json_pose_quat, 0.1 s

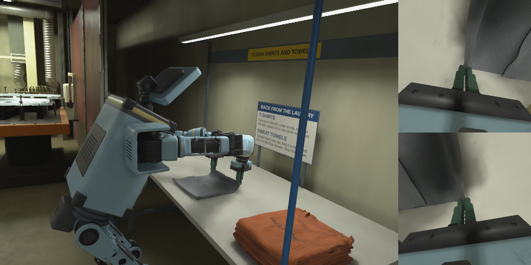R 614 -118 854, -6 1 -100, 100 -1 -6, 4. L 612 135 852, -5 0 -100, -100 0 5, 6. Base. Camera -308 -1213 1404, 50 84 -20, 86 -50 6
{"right": {"position": [0.614, -0.118, 0.854], "rotation": [0.023, -0.709, -0.704, 0.019], "gripper": 0.004}, "left": {"position": [0.612, 0.135, 0.852], "rotation": [0.017, 0.707, -0.707, -0.019], "gripper": 0.006}, "base": [0.000, 0.000, 0.000]}

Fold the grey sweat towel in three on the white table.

{"right": {"position": [0.613, -0.118, 0.855], "rotation": [0.024, -0.709, -0.704, 0.021], "gripper": 0.000}, "left": {"position": [0.612, 0.135, 0.853], "rotation": [0.018, 0.707, -0.707, -0.021], "gripper": 0.007}}
